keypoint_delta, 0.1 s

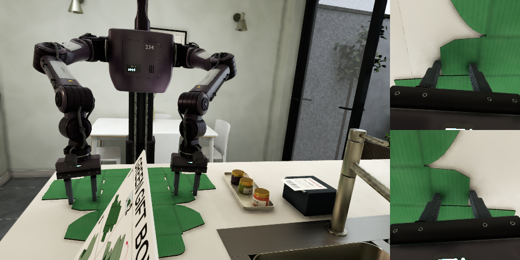R -301 374 653, 7 100 -1, -94 6 -34, 51. L -6 374 733, -5 100 -4, -98 -6 -18, 51. Base. Camera 388, 1 22 97, 100 -7 0

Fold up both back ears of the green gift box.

R500502510508497484517500487 L495501509501496481492500479 B500500500
